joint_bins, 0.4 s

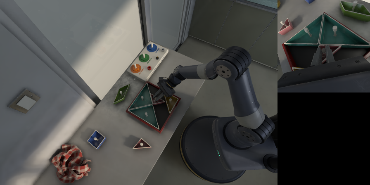R joints 50 47 94 68 51 53, 491 -259 64, 67 33 -67, 45 -89 0, 15. Torso joints 483. Base. Camera 515 139 1006, 8 -43 -90, -99 5 -11

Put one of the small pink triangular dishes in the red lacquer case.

128 129 127 128 128 128 62 128 128 128 128
